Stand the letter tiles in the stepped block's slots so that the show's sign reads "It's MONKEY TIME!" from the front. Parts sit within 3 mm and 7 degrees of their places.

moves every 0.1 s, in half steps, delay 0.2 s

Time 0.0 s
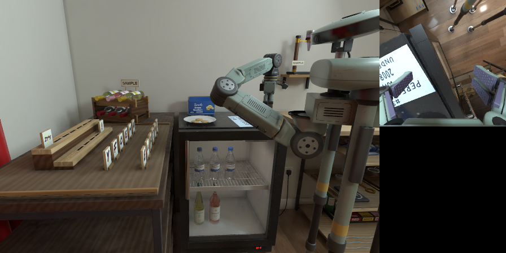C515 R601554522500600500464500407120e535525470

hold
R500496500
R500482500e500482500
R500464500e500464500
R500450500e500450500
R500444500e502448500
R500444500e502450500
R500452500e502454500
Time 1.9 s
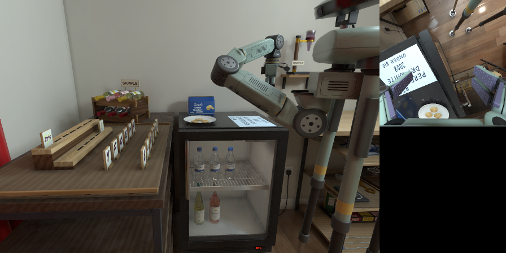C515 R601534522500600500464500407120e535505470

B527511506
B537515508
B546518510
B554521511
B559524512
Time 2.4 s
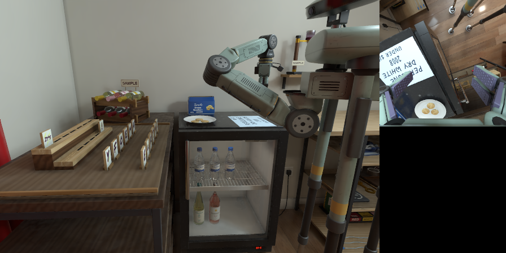C515 R590534521500600500465500406120e524505468

B563526513
B565527514
B564526514
B562525513
B560524513
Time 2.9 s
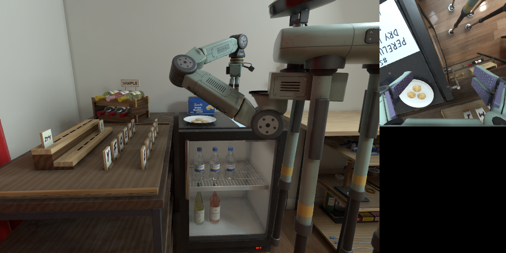C515 R553534517500600500469500405120e490505460

B554522512
B546519510
B537515508
B528511506
B517507504
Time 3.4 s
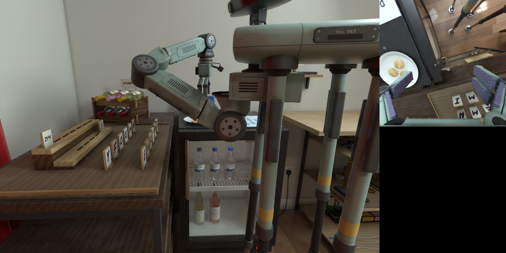C515 R517534511500600500474500404120e457505452

hold
hold
hold
hold
hold
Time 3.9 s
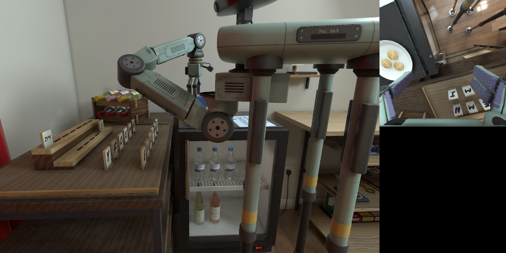C515 R508534509500600500475500403120e448505449

hold
hold
E488508
E462527
E427551
E397572
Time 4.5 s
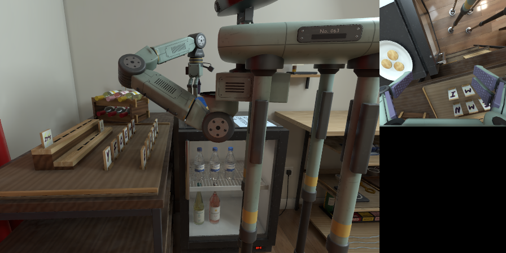C515 R508534509500600500475500403120e448505449

E382581
E387578
E412561
hold
hold
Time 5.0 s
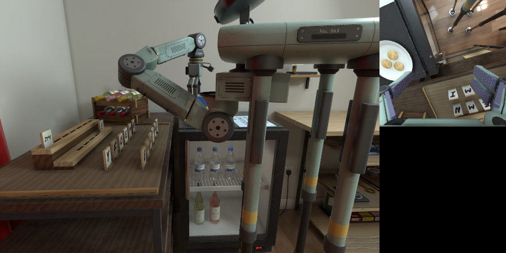C515 R508534509500600500475500403120e448505449

hold
hold
hold
hold
hold
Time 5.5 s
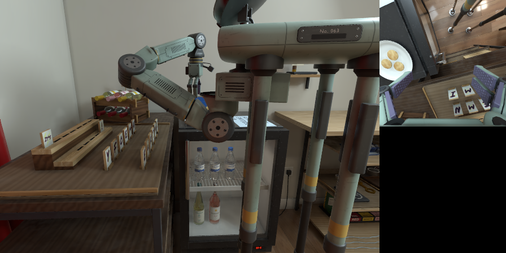C515 R508534509500600500475500403120e448505449

R491502491500490500460
R479504482500478500460
R462508468500462500460
R450510459500448500460
R445512452500440500460
R441514450500438500460
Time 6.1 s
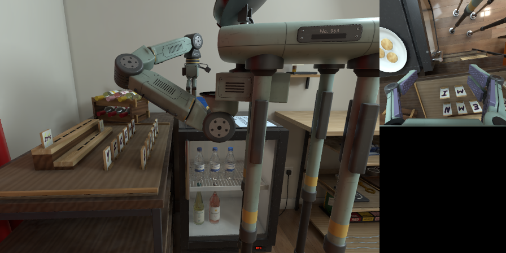C515 R503535505500600500494500400102e447505443

R442516452500438500460
R442516452500438500460
R442516452498438501460
R442516452498440501460
R442518452498440501500
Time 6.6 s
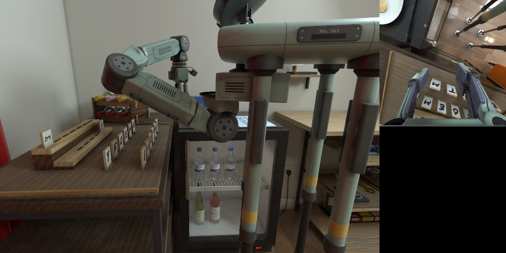C515 R488539492500600501547501412056e447506419

R442520452500440500500
R443522453500438500500
R443524453500438500500
R445528452498438501500
R448530455498440501500
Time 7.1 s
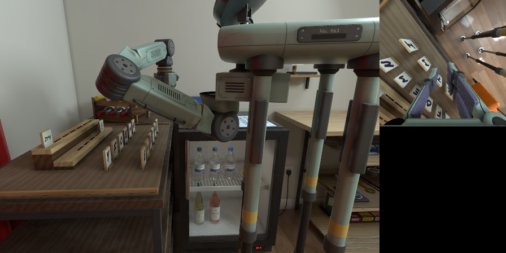C515 R473544480500600501586500449021e452508397

R454534461500444500500
R462536468500450500500
R475530479500464500500e524496473
R487526489498474501500
R496518497
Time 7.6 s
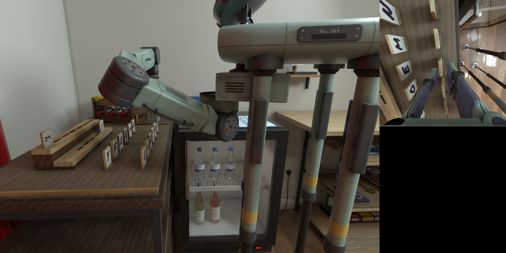C515 R461552470500600500600500496021e460510382

R500512500
hold
R500502500
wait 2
R500516500
R500530500
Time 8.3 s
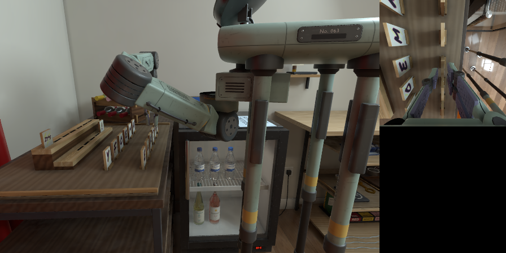C515 R460556469500600500600500504021e463509380

R499536498
R497530499500498500479
R500520500
R501512502
hold
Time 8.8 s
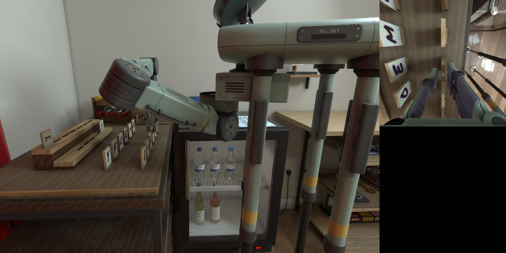C515 R460562469500600499600500504021e462512380

hold
hold
hold
hold
hold
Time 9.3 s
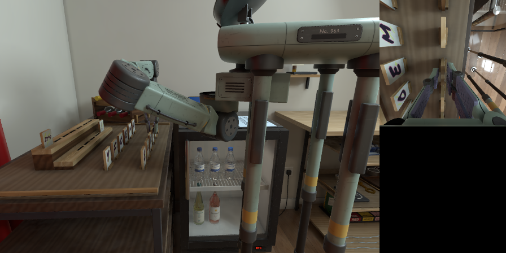C515 R460564469500600500600500504014e461512380

R500478500
R496454497
R477440487
R454440475
R430446463
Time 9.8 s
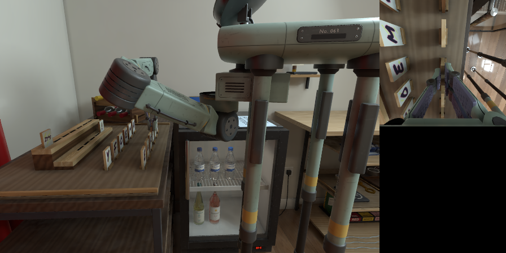C515 R460559469500600500600500505007e462511380

R416452454
R407462450
R402472448
R398486446
R400500445
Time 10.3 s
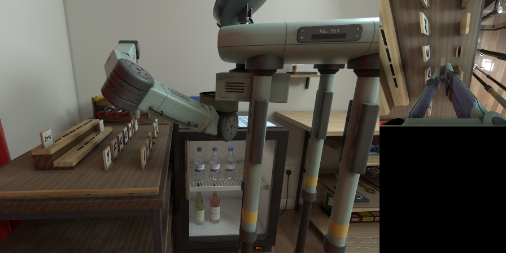C515 R440545458501600500600499504007e464513376

R397514444e494520494
R398524446e504498495
R401532447e504496498
R410534451
R420538457
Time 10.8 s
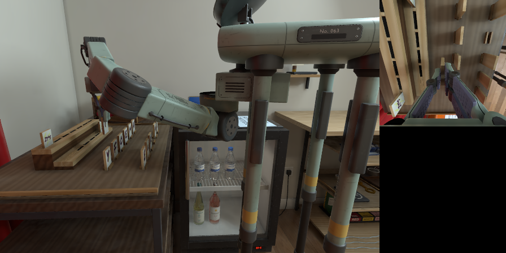C515 R417546446501600500600499504007e463516375

R435534467
R461526482
R486518494
hold
hold
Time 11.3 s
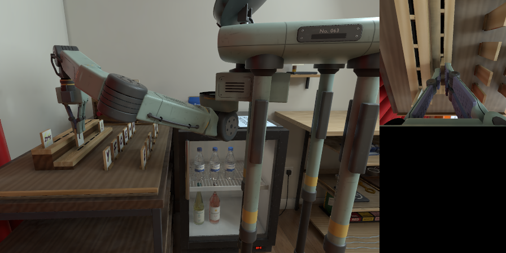C515 R399554436501600500600499505007e461519376

hold
hold
hold
R501500502
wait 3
R500506500
R501512502
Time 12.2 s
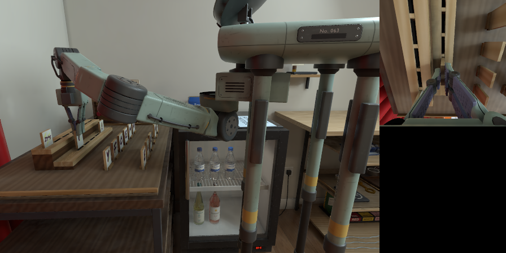C515 R399555436500600500600500504007e461519376

R500522500
R500526500
R500526500
R498522501
hold
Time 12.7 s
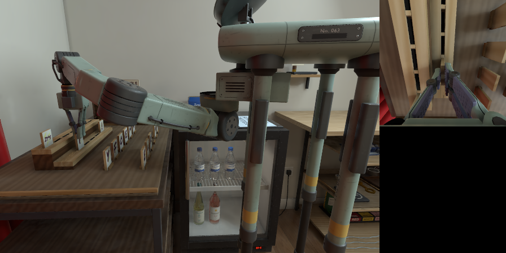C515 R399559436500600500600500504007e461521375

hold
R501502502500500500513
hold
R500502500
hold
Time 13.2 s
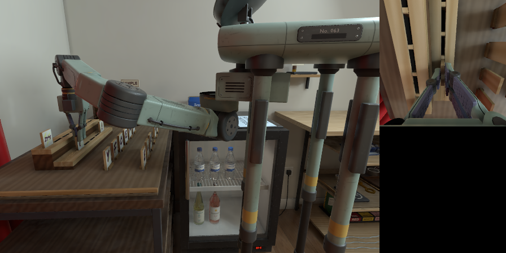C515 R399561437500600499600500504010e461522375

hold
hold
hold
hold
hold
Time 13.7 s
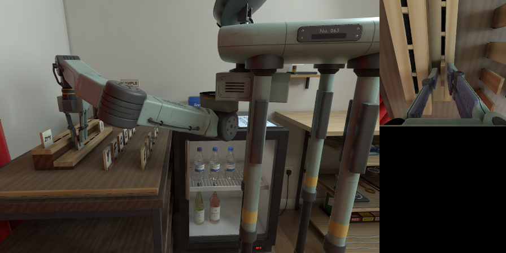C515 R399561436500600499600500505020e461522374

hold
hold
hold
hold
hold
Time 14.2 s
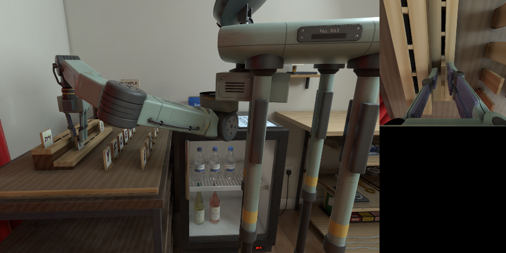C515 R399561436500600499600500505020e461522374

hold
hold
R500476500
R502454504
R516448521
